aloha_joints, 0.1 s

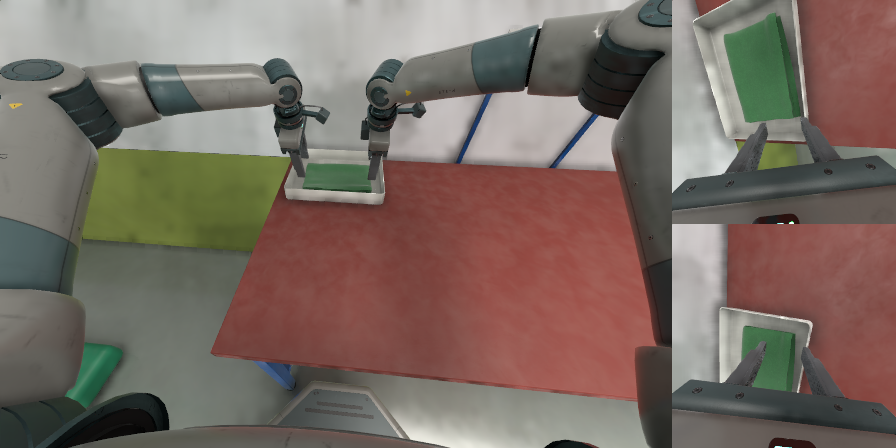R joints 114 14 -118 84 -82 64 -23, 745 -54 133, 33 0 -94, -94 1 -33, 65. L joints 104 31 -102 91 85 -75 -30, 740 163 132, 33 -1 -94, -94 1 -33, 62. Torso joints 596. Base. Head 5 47. Camera 136 8 520, 68 6 -73, 8 -100 0
[1.817, 0.540, -1.774, 1.581, 1.487, -1.314, -0.520, 0.49, 1.986, 0.253, -2.063, 1.461, -1.437, 1.113, -0.398, 0.51, 0.596, 0.000, 0.000, 0.000, 0.085, 0.819]

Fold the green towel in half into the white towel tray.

[1.855, 0.554, -1.748, 1.586, 1.564, -1.386, -0.549, 0.68, 2.026, 0.285, -2.033, 1.481, -1.362, 1.186, -0.442, 0.72, 0.596, 0.000, 0.000, 0.000, 0.084, 0.819]
